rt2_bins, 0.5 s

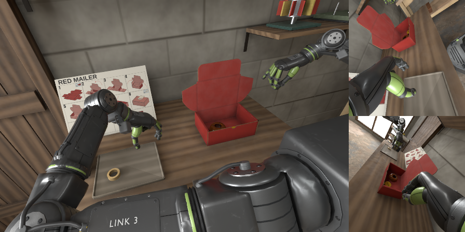R 453 -196 1043, 7 25 -96, 26 93 26, 0, tips 14 41 124, 21 51 126, 4 50 125, -12 51 122, -28 90 109. L 405 356 961, 6 3 -100, -35 94 1, 64, tips 15 -7 125, 23 -87 125, 6 -87 125, -10 -40 66, -21 -39 60. Base. Camera -64 351 1379, 80 -17 -57, -26 -96 -8

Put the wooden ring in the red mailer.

0 128 128 128 128 128 128 255 128 128 128 128 128 128 128 128 128 128 128 128 128 128 128 117 220 112 129 124 149 83 128 128 128 128 128 128 128 128 128 128 128 128 128 128 128 128 128 128
